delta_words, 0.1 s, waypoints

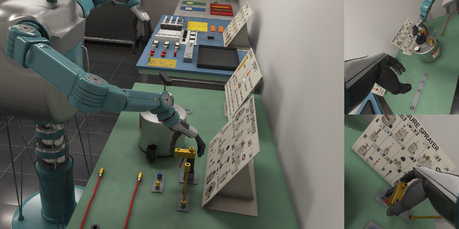R 97 740 1082, 0 100 0, 100 0 -10, 88, tips 15 -5 125, 24 97 125, 6 99 125. L -113 484 1631, 0 100 0, -81 0 58, 39, tips 15 -20 124, 23 -74 126, 6 -74 125. Base. Camera 868, 3 48 88, 100 -6 0

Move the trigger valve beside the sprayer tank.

R left 1 near 1 tipaway 0 close 5t500502500i500498500m500498500 L right 0 open 1t500500500i500500500m500500500 B500501500
